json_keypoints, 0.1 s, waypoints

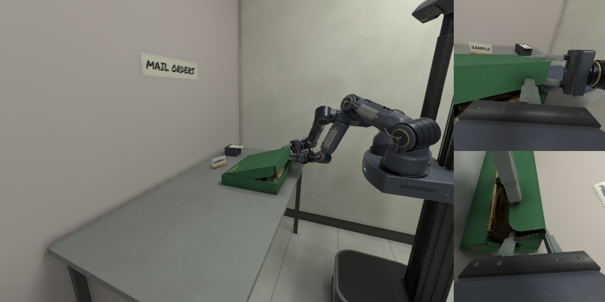R 617 -208 122, 68 71 -21, 30 0 95, 55. L 561 -146 121, 85 -50 -18, -49 -87 10, 0. Base. Camera 348 1212 520, 44 -86 -27, -89 -45 -2
{"right": {"points": [536.3, -292.6, 147.1, 606.3, -207.8, 86.2, 628.7, -208.1, 157.7]}, "left": {"points": [458.7, -86.4, 142.1, 555.8, -154.7, 121.9, 565.5, -137.4, 120.0]}, "base": [0.0, 0.0, 0.000]}

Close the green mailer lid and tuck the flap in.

{"right": {"points": [535.2, -293.5, 144.7, 606.9, -208.3, 89.3, 625.6, -208.4, 151.8]}, "left": {"points": [461.2, -87.1, 142.0, 557.5, -157.2, 122.6, 569.3, -136.0, 120.3]}, "base": [0.7, 0.0, 0.000]}
